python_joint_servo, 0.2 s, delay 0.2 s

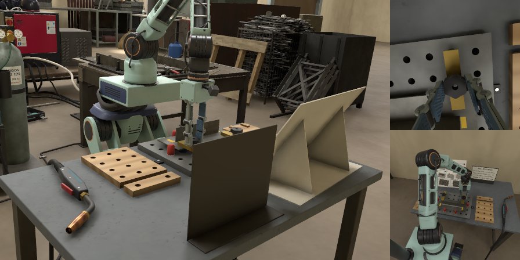R joints -16 38 -39 106 31 48 133, 496 -117 83, 0 0 -100, 14 -99 0, 39. Torso joints 313. Base. Camera 1360 -931 488, -69 65 -31, 67 74 7
arm.servo_j([-0.276, 0.656, -0.682, 1.848, 0.549, 0.831, 2.315])
arm.gripper.move(0.039)
torso.move(0.313)
base.move(0.000, 0.000, 0.000)

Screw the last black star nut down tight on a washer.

arm.servo_j([-0.275, 0.649, -0.680, 1.847, 0.541, 0.834, 2.299])
arm.gripper.move(0.052)
